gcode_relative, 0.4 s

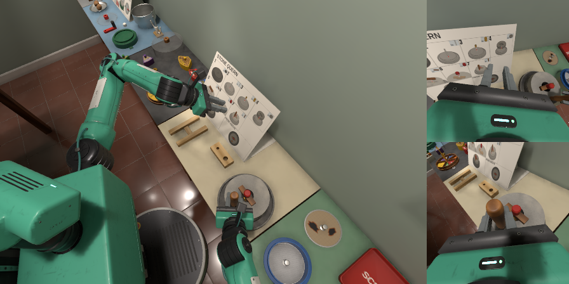R 480 7 172, 31 77 -55, 93 -38 -1, 27. L 548 298 293, 78 -12 -62, -16 -99 0, 24. Base. Camera 393 -179 924, 10 48 -87, 94 -32 -7

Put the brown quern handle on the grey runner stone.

T1 G91 G1 X0.2 Y0.2 Z-18.5 A0.0 B0.0 C0.0 S14.6
